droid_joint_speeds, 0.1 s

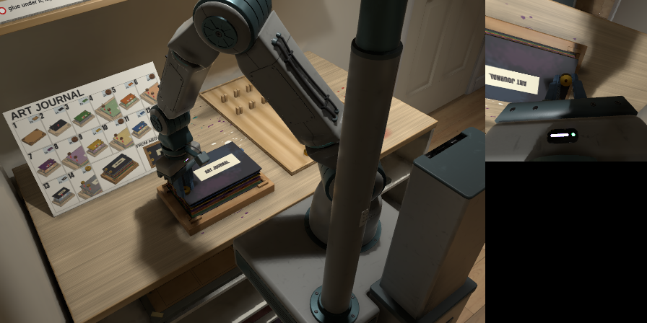R joints -58 28 -29 126 26 32 -11, 389 219 102, -1 0 -100, -35 94 0, 22. Torso joints 555. Base. Camera -355 493 863, 64 -39 -66, -56 -83 -5

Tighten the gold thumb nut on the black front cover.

[-0.38, 0.13, -0.46, 0.01, 0.44, 0.11, 1.71, 1.00, 0.002, 0.000, 0.000, 0.00]
